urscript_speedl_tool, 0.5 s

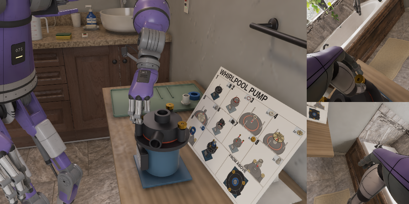R -287 374 401, 0 100 0, 89 0 -45, 96, tips 15 -12 123, 21 106 124, 4 106 125, -13 107 122. L -40 391 675, 0 100 0, 19 0 98, 19, tips 16 -29 124, 24 -63 125, 6 -63 125, -10 -43 55. Base. Camera 596, 0 45 89, 100 -1 0

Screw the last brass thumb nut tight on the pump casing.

speedl(in_tool([0.000, 0.000, 0.000, 0.00, 0.00, 0.00]), a=5) # right
rq_move(0) # right
set_thumb([0.000, 0.000, 0.000]) # right
set_index([0.000, 0.000, 0.000]) # right
set_middle([0.000, 0.000, 0.000]) # right
set_ring([0.000, 0.000, 0.000]) # right
speedl(in_tool([0.001, 0.000, 0.000, -0.01, 0.01, -0.47]), a=5) # left
rq_move(186) # left
set_thumb([0.000, 0.012, 0.001]) # left
set_index([0.001, -0.010, 0.000]) # left
set_middle([0.000, -0.010, 0.000]) # left
set_ring([0.000, 0.000, 0.000]) # left
set_base([0.000, 0.000, 0.000])
